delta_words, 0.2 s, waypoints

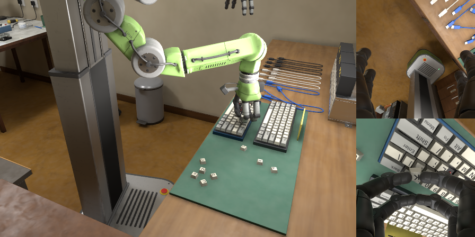R 234 523 850, 6 100 2, -15 -1 99, 9, tips 18 -12 131, 18 13 131, -18 6 130, -18 -6 130. L 276 263 1387, 0 100 0, 39 0 -92, 126, tips 18 74 147, 18 -74 147, -18 -74 147, -18 74 147. Base. Camera 1378, 0 52 85, 100 0 0

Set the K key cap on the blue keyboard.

R right 1 away 18 cw 9 close 9t500503498i500495497m500495498r500504498 L right 0 B500500500
